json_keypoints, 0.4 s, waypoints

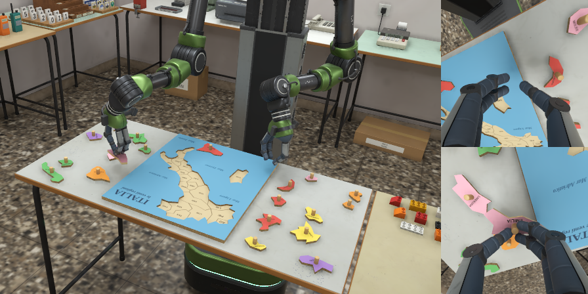R 486 -351 85, -1 2 -100, 36 93 2, 4, tips 0 -11 145, 12 12 147, -12 7 146. L 304 129 73, -2 -14 -99, 54 83 -13, 16, tips 0 17 146, 12 -17 147, -12 -16 147. Base. Camera 1589 337 828, -83 -25 -49, -33 94 6
{"right": {"points": [486.8, -353.7, 204.7, 481.8, -362.5, 84.5, 490.5, -340.2, 84.9], "thumb": [0.0, -11.4, 145.0], "index": [11.5, 12.2, 146.6], "middle": [-11.5, 7.2, 145.6]}, "left": {"points": [306.5, 145.8, 192.3, 313.4, 144.1, 71.1, 293.7, 114.1, 75.8], "thumb": [0.0, 17.1, 145.7], "index": [11.5, -16.5, 147.1], "middle": [-11.5, -16.0, 146.6]}, "base": [0.0, 0.0, 0.000]}

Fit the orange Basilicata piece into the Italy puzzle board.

{"right": {"points": [524.8, -195.6, 202.8, 520.4, -201.5, 82.6, 524.5, -180.3, 83.3], "thumb": [0.0, -9.8, 144.5], "index": [11.5, 9.6, 145.8], "middle": [-11.5, 7.7, 145.4]}, "left": {"points": [350.8, 293.1, 190.7, 351.0, 300.3, 69.5, 331.0, 270.4, 73.1], "thumb": [0.0, 17.2, 145.7], "index": [11.5, -16.7, 147.0], "middle": [-11.5, -16.1, 146.6]}}
